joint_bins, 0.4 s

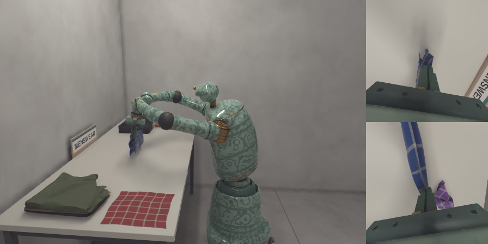R joints 134 14 -101 71 -111 104 -65, 667 -67 926, 21 -1 -98, 98 -3 21, 2. L joints 129 24 -93 75 132 -110 -9, 671 135 927, 20 -2 -98, 98 -9 20, 2. Torso joints 118. Base. Camera 252 1713 1436, 7 -97 -25, -100 -7 0

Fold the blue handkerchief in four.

128 128 128 128 128 128 128 3 128 128 128 128 128 128 128 3 128 128 128 128
